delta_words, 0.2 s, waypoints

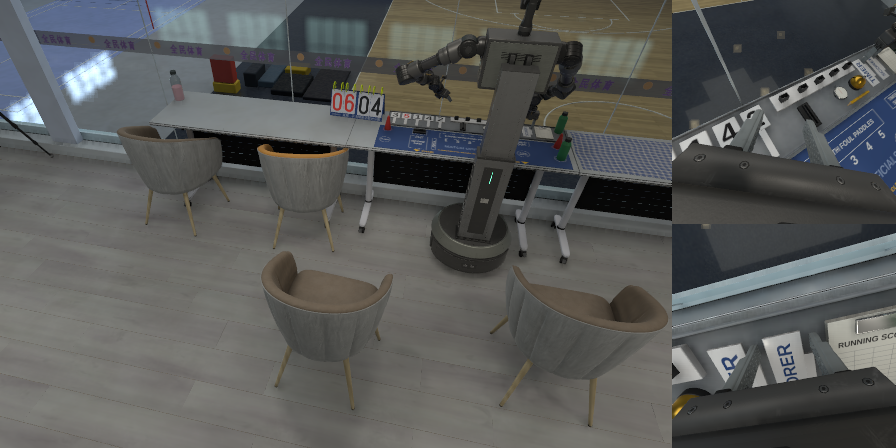R 1322 1503 2684, 0 100 0, 98 0 -22, 68. L 742 1307 2723, 58 71 40, 58 -1 -82, 56. Base. Camera 2269, 0 67 74, 100 0 0

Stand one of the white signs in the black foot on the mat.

R down 1 close 32 L right 0 B500500500
